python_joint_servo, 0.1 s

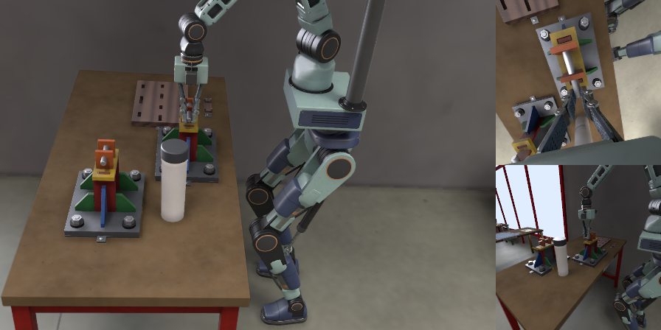R joints -33 23 -12 114 7 44 106, 428 171 946, -1 0 -100, -100 -1 1, 14. Torso joints 363. Base. Camera 456 1716 1839, -12 -82 -56, -99 8 10
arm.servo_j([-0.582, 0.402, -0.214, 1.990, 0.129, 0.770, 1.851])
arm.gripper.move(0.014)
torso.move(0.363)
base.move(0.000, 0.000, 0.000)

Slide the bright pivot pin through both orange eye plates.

arm.servo_j([-0.568, 0.393, -0.219, 2.003, 0.125, 0.768, 1.833])
arm.gripper.move(0.007)
